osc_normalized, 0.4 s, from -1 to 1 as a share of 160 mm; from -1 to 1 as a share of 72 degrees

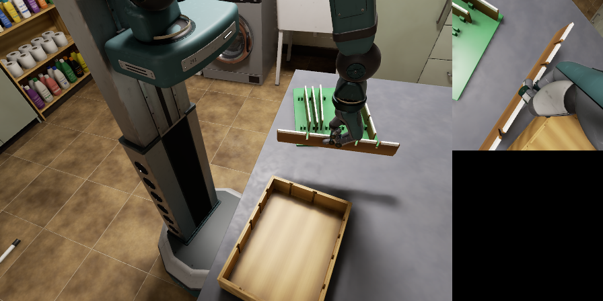R 433 94 142, -57 -11 -81, 80 16 -59, 0, tips 36 74 98, 20 54 125, 5 40 64. Base. Camera 557 -426 671, -45 51 -73, 82 56 -11

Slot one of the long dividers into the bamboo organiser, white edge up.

[0.143, -0.675, 0.004, -0.016, -0.004, 0.424, 1.00, 0.000, 0.000, 0.000, 0.000, 0.000, 0.000, 0.000, 0.000, 0.000, 0.000, 0.000, 0.000]
